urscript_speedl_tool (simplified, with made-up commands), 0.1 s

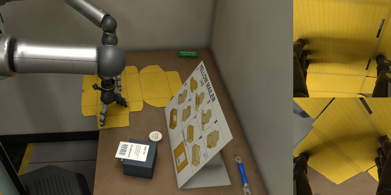R -174 925 956, 1 100 0, 52 0 86, 126, tips 0 -76 144, 23 75 146, 0 75 146, -23 75 146. L -184 925 1202, 1 100 0, -12 0 99, 126, tips 0 77 144, 23 -75 146, 0 -75 147, -23 -75 146. Base. Camera 942, -1 66 75, 100 2 0

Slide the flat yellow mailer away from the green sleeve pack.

right: speedl(in_tool([0.011, -0.017, 0.000, 0.00, 0.00, 0.00]), a=5)
right: rq_move(17)
right: set_thumb([0.000, 0.000, 0.000])
right: set_index([0.000, 0.000, 0.000])
right: set_middle([0.000, -0.010, 0.000])
right: set_ring([0.000, -0.017, 0.007])
left: speedl(in_tool([0.013, -0.001, -0.003, 0.05, 0.04, 0.06]), a=5)
left: rq_move(15)
left: set_thumb([0.000, 0.000, 0.000])
left: set_index([0.000, 0.000, 0.000])
left: set_middle([0.000, 0.000, 0.000])
left: set_ring([0.000, 0.000, 0.000])
set_base([0.000, 0.000, 0.00])
